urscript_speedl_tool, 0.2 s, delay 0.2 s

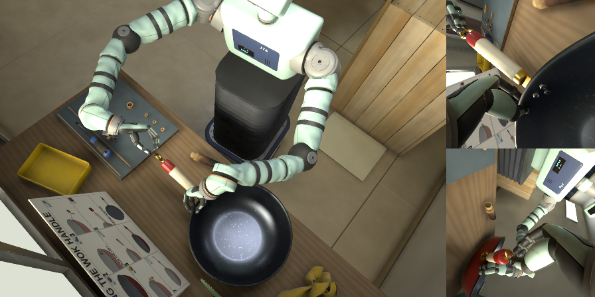R -169 914 434, 53 38 -76, 84 -11 53, 8, tips 13 29 103, 17 47 104, 4 51 105. L -26 987 262, -2 84 -54, 86 -26 -44, 0, tips 13 -34 103, 18 -43 105, 3 -43 103. Base. Camera 1070, 6 90 44, 100 -6 0

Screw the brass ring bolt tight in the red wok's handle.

speedl(in_tool([0.001, -0.002, 0.000, 0.01, -0.53, -1.99]), a=5) # right
rq_move(212) # right
set_thumb([0.000, -0.005, 0.001]) # right
set_index([0.003, 0.006, 0.000]) # right
set_middle([0.000, 0.000, 0.000]) # right
speedl(in_tool([0.000, 0.000, 0.000, 0.00, 0.00, 0.00]), a=5) # left
rq_move(254) # left
set_thumb([0.000, 0.000, 0.000]) # left
set_index([0.000, 0.000, 0.000]) # left
set_middle([0.000, 0.000, 0.000]) # left
set_base([0.000, 0.000, 0.00])
